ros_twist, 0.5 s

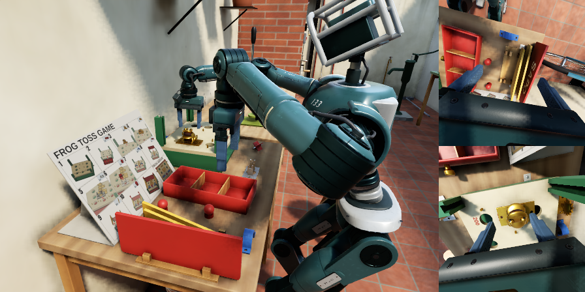R 596 -122 179, 1 0 -100, 100 6 1, 69. L 319 314 280, 0 0 -100, 0 100 0, 110. Base. Camera 179 888 563, 25 -88 -40, -96 -28 1

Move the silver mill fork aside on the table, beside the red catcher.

right_twist: {linear: {x: -0.229, y: 0.007, z: 0.005}, angular: {x: -0.02, y: 0.00, z: 1.24}}
right_gripper: {position: 0.076}
left_twist: {linear: {x: 0.000, y: 0.000, z: 0.000}, angular: {x: 0.00, y: 0.00, z: 0.00}}
left_gripper: {position: 0.110}
cmd_vel: {linear: {x: 0.000, y: 0.000}, angular: {z: 0.000}}
